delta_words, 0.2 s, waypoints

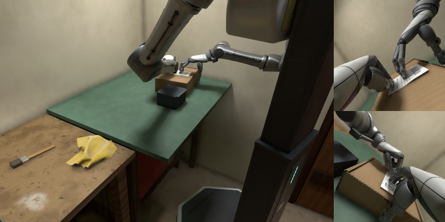R 148 467 1237, -25 96 10, -90 -27 34, 97, tips 10 -4 134, 24 108 135, 6 111 135, -11 107 132. L 49 452 1275, 21 78 58, -27 62 -73, 0, tips 19 -51 133, 18 -60 137, 7 -48 70, -11 -46 62. Base. Camera 1350, 1 50 87, 100 -3 0

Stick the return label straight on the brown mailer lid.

R right 8 down 4 near 2 tipnear 1 close 14t500500500i501499500m500495501r500500500 L down 6 tipaway 0t502476488i507536482m500500500r500500500 B500500500
